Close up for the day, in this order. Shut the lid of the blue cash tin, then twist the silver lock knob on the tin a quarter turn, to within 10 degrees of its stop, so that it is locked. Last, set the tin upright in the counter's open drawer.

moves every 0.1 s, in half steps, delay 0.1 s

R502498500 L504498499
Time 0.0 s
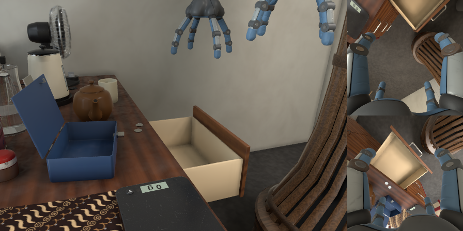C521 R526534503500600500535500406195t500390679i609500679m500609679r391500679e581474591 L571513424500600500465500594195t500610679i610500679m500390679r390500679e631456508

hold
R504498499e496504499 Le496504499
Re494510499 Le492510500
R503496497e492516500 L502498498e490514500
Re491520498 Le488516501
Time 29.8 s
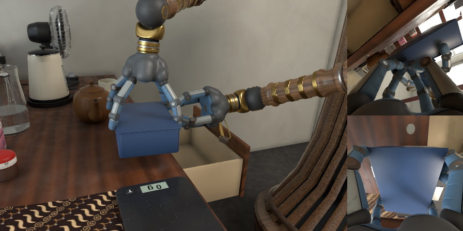C521 R479573430490599493586505449195t500383672i611506674m506611674r391493675e540475521 L500576445404512474528521406002t500511675i511493675m498490674r488506674e630515399

Rt507526507r533532503 Li468523472r532476474
Rt507526507 Lt500484489i473517479m504525482r527482481
Rt507526507 Lt500494497i491504495m502509495r509496495
Rt507526507m468463504 Lt500501500i501500500m500499500r499500500
Rt508526507 L511498504t500501500r499500500
Rt508526507 L520496506t500501499i502501500m500499499r499499500
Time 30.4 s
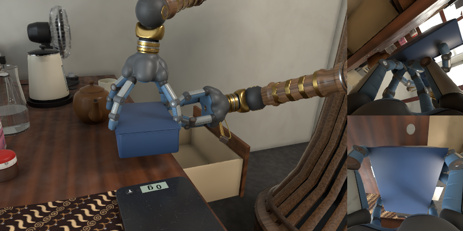C521 R479573430490599493586505450195t500383672i611506674m506611674r391493675e540474521 L500576445404512474528521406007t500514676i513491675m497487676r486507675e631515398

Rt508526507 L537494508t500501498i502502499m501499499r499499499
Rt508526507 L553490507498498500500t500505499i506503500m501494500r495498499
Rt508526507 L561486491498494500500t500509502i509504502m502490503r491497502
Rt508526507 L566484473500490500500t500509503i510505503m502489503r491496503
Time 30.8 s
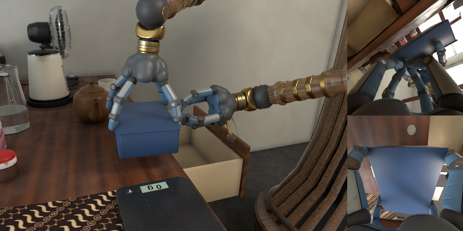C521 R479573430489599494586507450195t500383672i611506674m506611674r391493675e540474520 L509575446404513474529519406014t500518675i517494675m498484675r483506675e638517395

Rt508526507 L569482450500484502500t500507503i508505503m502491503r493496503
Rt508526507 L569480432498480502500r495497502
R510494510t508526507 L558482418498478502500t500502501i503502501
R521492522500498500500t508526507e493504526 L543484408500478502500m500498501r498499501
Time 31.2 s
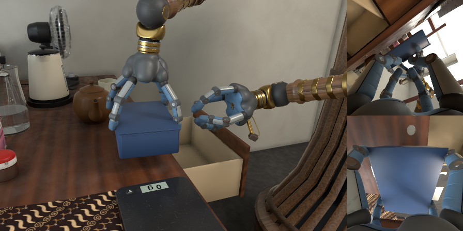C521 R479572430489599494586507450195t500383672i611506674m506611674r391493675e540474522 L524571434408513463539519410032t500526678i526499678m500474678r474501678e648516386

R538492543500496498500t508526507e495512559 L536484404500478500500
R553490562500496498500t508526507e498522584 L533484399498478500500
R558492579500496498500t508526507e506528599 L531486399498478502500t500501500
R557496590500494498500t508526507e514528601 L531486399498478502500
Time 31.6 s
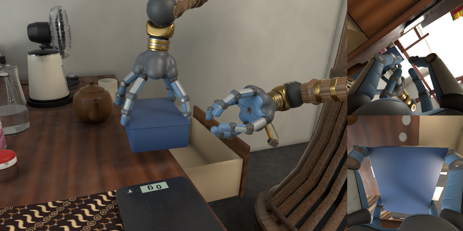C521 R488571441489599494588507452195t500383672i611506674m506611674r391493675e540479541 L532569412415513449552519417034t500526679i527500678m500473679r473501678e655513377

R552502597t508526507e520526600 L530486397498478500500
R548506598501496496500t508527507e526522597 L529486399500478500500
R546506598t508527507e529520594 L528486404500478500500
R544504599501498496500t508527507e533516593 L527488410500480500500
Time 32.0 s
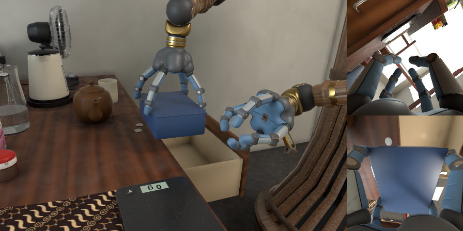C521 R499572462490599494589506456195t500383672i611506674m506611674r391493675e546485565 L538566389424513437564519426035t500527679i527500678m500473679r473501679e661510369

R546506598501498496500t508526507e536512590 L521490436500486502500
R544510597502496498500t508526507e539508584 L512494462498492502500
R539524582t508527507e537510566 L507496484498496500500
R530540563t508527507
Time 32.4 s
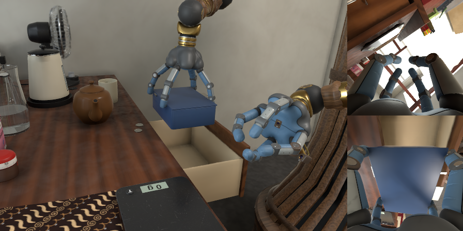C521 R509575483490599493590506458195t500383672i611506674m506611674r391493675e556487584 L542564377429512430570519432035t500527679i527500678m500473679r473501679e664508367

R518562537t508527507
R507580515t508527507
R503592503t508527507
R502594500t508527507
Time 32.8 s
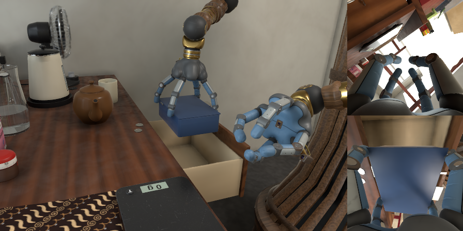C521 R512591490491599494590505458195t500383672i611506674m506611674r391493675e561493584 L542564377430512430571519432035t500527679i527500678m500473679r473501679e664509367

R502592500500500500500t508527507
R502592502t508527507
R502592502t508527507
R502592502t508527507
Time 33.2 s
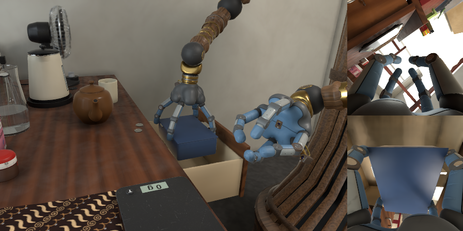C521 R512613490492600494591505458195t500383672i611506674m506611674r391493675e564500575 L542564377430512430571519432035t500527679i527500678m500473679r473501679e664509367

R504588499t508527507
R502582500t508527507
R500564500t508527507
R502546500t508527507
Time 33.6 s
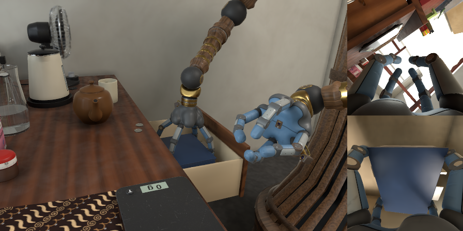C521 R512633490492600494591504458195t500383672i611506674m506611674r391493675e567505564 L542564376430512430571519432035t500527679i527500678m500473679r473501679e664509367

R502530500t508527507
R502520502t508527507
R500510502t508527507
R500506502t508527507
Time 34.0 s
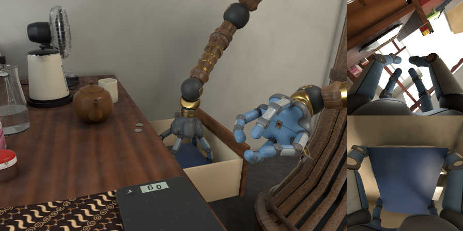C521 R512640489492599494591505458195t500383672i611506674m506611674r390493675e568507561 L542564376430512430571519432035t500527679i527500678m500473679r473501679e664508367

Rt508527507
Rt508527507
Rt508527507
Rt508527507
Rt508527507
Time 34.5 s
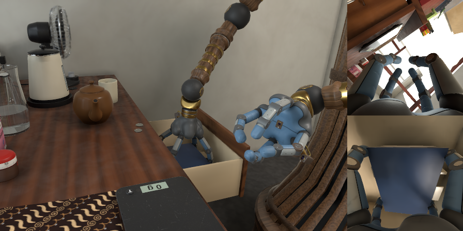C521 R512640489491599493591505458195t500383672i611506674m506611674r390493675e568507561 L542564377430512430571519432035t500527679i527500678m500473679r473501679e663509367

Rt508527507
Rt508527507
Rt508527507 L500498502
Rt508527507
Rt508527507
Rt508527507
Rt508527507
R502506502t504513505i478488506m488479506r519513505
Rt500500499i500500501m500500501r500500501
Rt500499500i501500500m500501500r499500500
Rt500499500i501499500m499501500r498501500
Rt500499501i501498500m499501500r499502500
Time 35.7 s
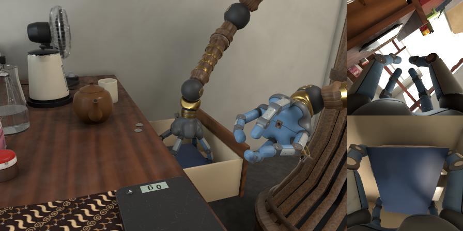C521 R512640489491599493591505458195t500380670i614508673m507614674r388491674e568507560 L542564377430512430571519432035t500527679i527500678m500473679r473501679e663509367

Rt500498501i501498501m499502501r498502501
Ri505496501m496506500r494504500
Rt500496499i508495499m495508499r490505498
Rt500493495i511494495m494511494r486506494
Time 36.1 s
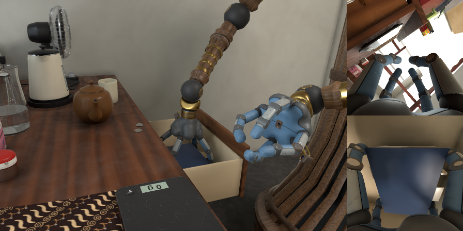C521 R512641489492599494591505458195t500376670i622505672m504622673r379495673e568507560 L542564377430512430571519432035t500527679i527500678m500473679r473501679e664509367

Ri508493495m494509495r489507494
Rt500497497i505493496m494506495r497504497
Rt500503501i500497499m498499499r503502500
Rt500505503i497501501m501496501
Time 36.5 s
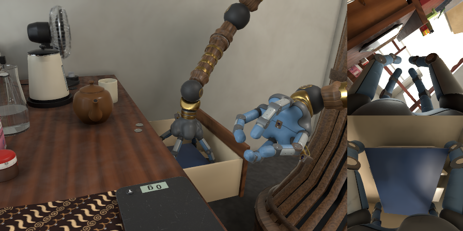C521 R512641489492599494590505458195t500372667i628498668m498628668r374500669e568507560 L542564377430512430571519432035t500527679i527500678m500473679r473501679e664509367

Rt500504503i496502502m502496502
R500496500t500496497i503502497m501504497r495500496
R500490502
R502478502
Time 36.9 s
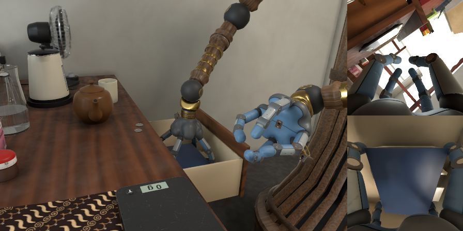C521 R512640489492599494590505458195t500372666i628500667m500628667r373500667e568507560 L542564377430512430571519432035t500527679i527500678m500473679r473501679e664509367

R502466502
R500452502
R500440502e485480534
R502426500
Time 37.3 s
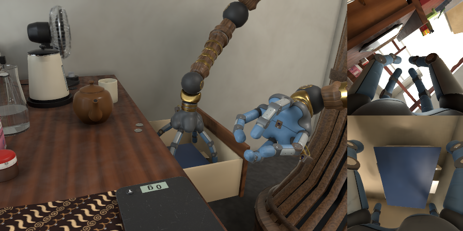C521 R512630490491599494590505458195t500370665i630500666m500630666r371500666e567504568 L542564377430512430571519432035t500527679i527500678m500473679r473501679e664509367

R502412500
R502404500
R500402500
R500402500
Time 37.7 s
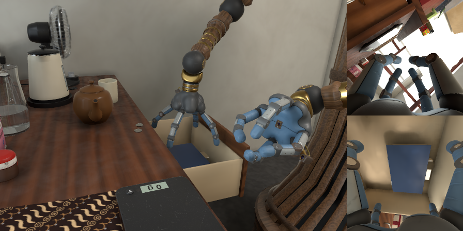C521 R512609489491599494590506458195t500370665i630500666m500630666r371500666e564498578 L542564377430512430571519432035t500527679i527500678m500473679r473501679e663509367

R502402500
R502404500
R502406500
R500422500
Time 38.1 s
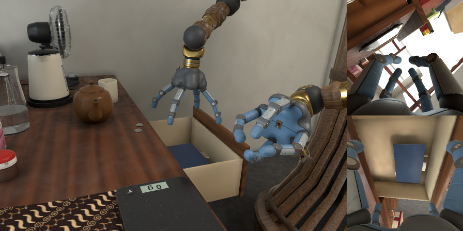C521 R512586489491599494590506458195t500370665i630500666m500630666r371500666e561492586 L542564377430512430571519432035t500527679i527500678m500473679r473501679e663509367

R500450500
R502474500
hold
R500496500
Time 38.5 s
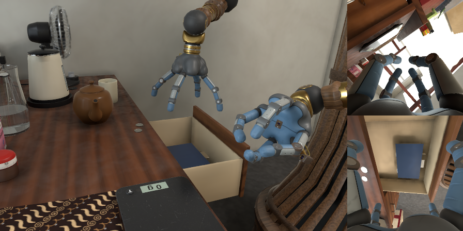C521 R512581489492599494590505458195t500370665i630500666m500630666r371500666e559490587 L542564377430512430571519432035t500527679i527500678m500473679r473501679e663509367

hold
hold
hold
hold
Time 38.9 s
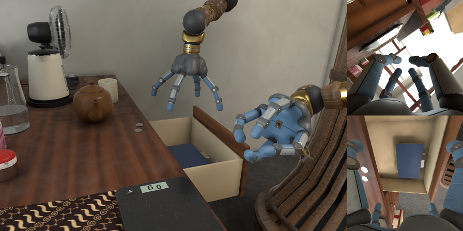C521 R512581489492599494590505458195t500370665i630500666m500630666r371500666e559489587 L542564377430512430571519432035t500527679i527500678m500473679r473501679e664509367

hold
hold
hold
hold
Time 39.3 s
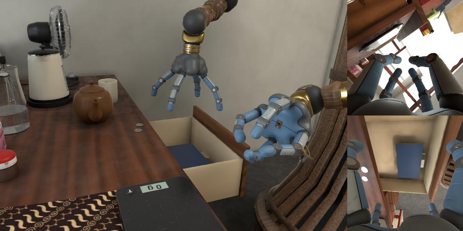C521 R512581489492599494590505458195t500370665i630500666m500630666r371500666e559489587 L542564377430512430571519432035t500527679i527500678m500473679r473501679e664509367

hold
hold
hold
hold
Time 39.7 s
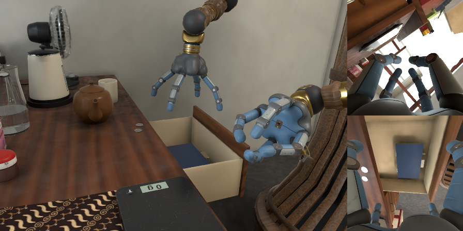C521 R512581489492599494590505458195t500370665i630500666m500630666r371500666e559489587 L542564377430512430571519432035t500527679i527500678m500473679r473501679e664509367

done
